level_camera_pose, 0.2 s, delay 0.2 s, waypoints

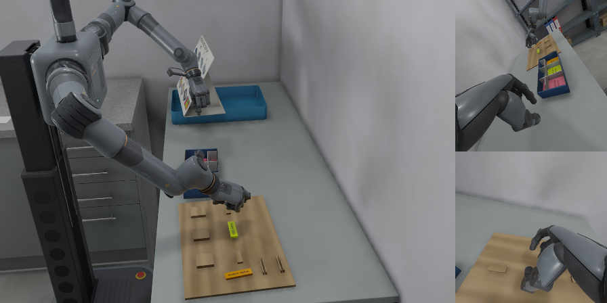R -12 817 1173, -2 90 44, 99 7 -9, 21, tips 17 20 108, 26 72 109, 6 44 75, -13 40 66. L -138 738 1737, 4 100 -7, -46 9 88, 10, tips 17 -28 124, 25 -65 125, 6 -44 75, -13 -40 67. Base. Camera 909, -1 47 88, 100 3 0
R497704543498590544599507491021t500500500i500500500m500500500r500500500 L465684684504600493454509588010t500500500i500500500m500500500r500500500 B500500500

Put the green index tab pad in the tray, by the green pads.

R499711528497589546599508492021m500500499 Lm500500501r500499499
